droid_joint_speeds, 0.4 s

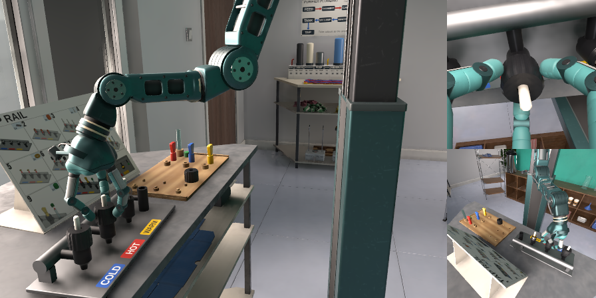R joints -36 16 76 9 -59 163, 425 261 99, -7 -8 -99, -64 -76 10, 42, tips 0 -29 152, 26 15 152, -25 15 153. Torso joints 808. Base. Camera 42 930 439, 18 -94 -29, -98 -18 -3

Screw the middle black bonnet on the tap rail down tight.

[0.00, 0.00, 0.00, 0.00, 0.00, 0.00, 0.68, 0.000, -0.005, 0.000, 0.003, 0.003, 0.000, -0.003, 0.002, 0.000, 0.000, 0.000, 0.000, 0.000]
